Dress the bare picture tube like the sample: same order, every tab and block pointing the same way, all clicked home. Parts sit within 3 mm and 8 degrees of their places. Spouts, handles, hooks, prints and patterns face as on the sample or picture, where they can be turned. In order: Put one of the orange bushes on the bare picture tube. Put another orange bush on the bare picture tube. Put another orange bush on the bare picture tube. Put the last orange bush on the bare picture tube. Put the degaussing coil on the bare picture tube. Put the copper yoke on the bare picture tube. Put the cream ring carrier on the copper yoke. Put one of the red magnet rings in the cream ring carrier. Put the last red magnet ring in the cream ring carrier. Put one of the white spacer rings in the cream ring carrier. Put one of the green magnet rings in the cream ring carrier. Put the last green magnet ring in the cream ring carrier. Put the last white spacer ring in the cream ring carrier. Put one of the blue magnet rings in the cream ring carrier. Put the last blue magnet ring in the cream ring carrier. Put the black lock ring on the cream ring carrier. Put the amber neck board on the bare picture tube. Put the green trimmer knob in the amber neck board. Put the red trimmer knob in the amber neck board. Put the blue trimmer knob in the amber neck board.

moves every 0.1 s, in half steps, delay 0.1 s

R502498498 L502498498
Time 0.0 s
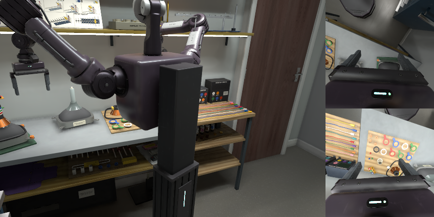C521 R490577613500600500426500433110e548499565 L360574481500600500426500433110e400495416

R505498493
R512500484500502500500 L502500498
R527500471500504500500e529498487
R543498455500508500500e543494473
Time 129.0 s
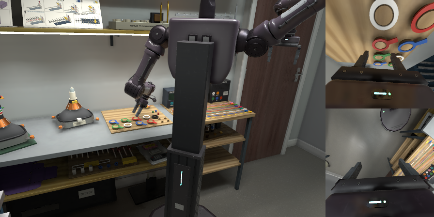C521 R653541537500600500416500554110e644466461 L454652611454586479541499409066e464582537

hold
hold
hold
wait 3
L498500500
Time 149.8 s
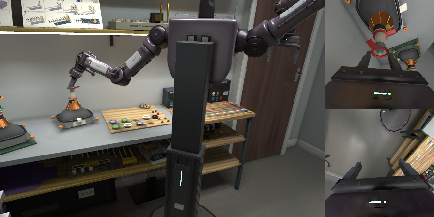C521 R653541537500600500416500554110e644466461 L350603599450586496508500400052e444568544

L502512498
hold
L502498498
hold
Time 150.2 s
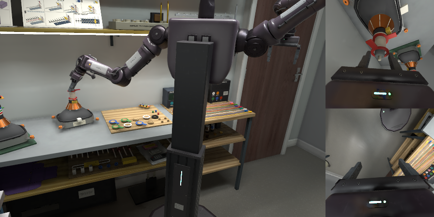C521 R653541537500600500416500554110e644466461 L350606599450586496508500400052e444568544

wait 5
L504496498
hold
hold
L502496496
hold
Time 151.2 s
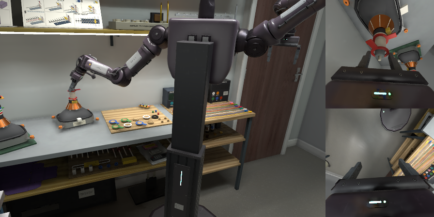C521 R653541537500600500416500554110e644466461 L350606599450586496507500400052e444568544

hold
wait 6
L502506498502500498500
L504514500
L504520500
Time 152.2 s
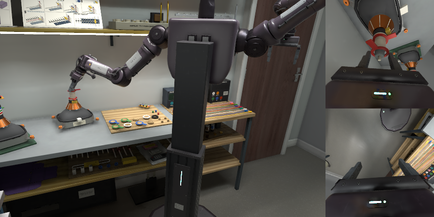C521 R653541537500600500416500554110e644466461 L351607599451587496508500400052e445569544

L502526498
L502536496
L502538498
L502530498
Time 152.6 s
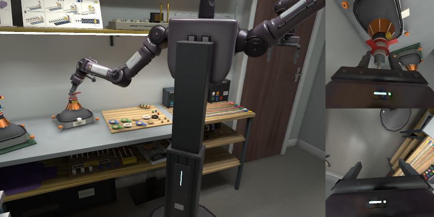C521 R653541537500600500416500554110e644466461 L351614600451587496508500400052e445569543

L502518498
hold
hold
hold
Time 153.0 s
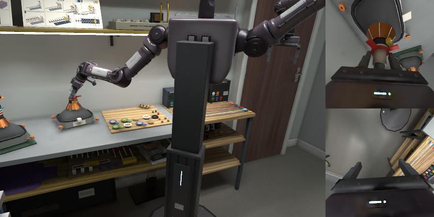C521 R653541537500600500416500554110e644466461 L351618600451587496508500400052e445569543

L502498498500500500510
L502498498500500500509
hold
hold
hold
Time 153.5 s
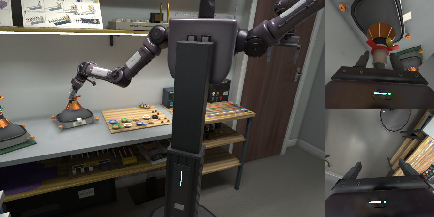C521 R653541537500600500416500554110e644466461 L351618600451587496508500400061e445569543

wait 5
L502488498
L504476498
L512458497
L522442497
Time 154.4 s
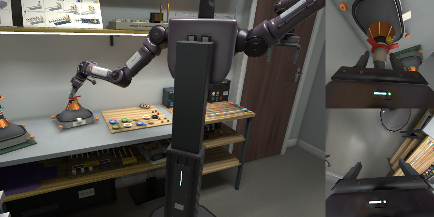C521 R653541537500600500416500554110e644466461 L351614600451587496507500400061e446570543

L532428500
L540426499500498500505
L550442496500498498500
L560466493500496496500
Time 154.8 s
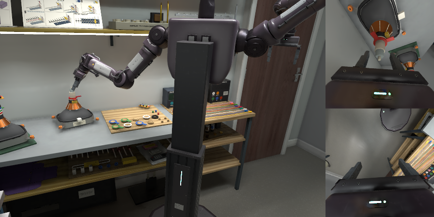C521 R653541537500600500416500554110e644466461 L359599600451587496508501400061e451574545

L575490491500492496500
L591512485500488496500
L594532481502488496500
L592544479501488494500e559530471
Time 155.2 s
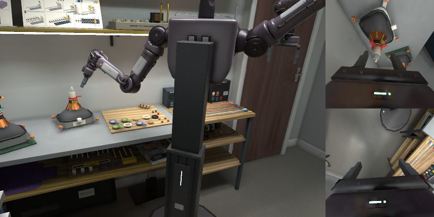C521 R653541537500600500416500554110e644466461 L376599598453588493515500401066e462581541

L588554477501488494500e554524465
L586560480501488494500e551518456
L584564480501488494500e547514452
L582562480501488494500
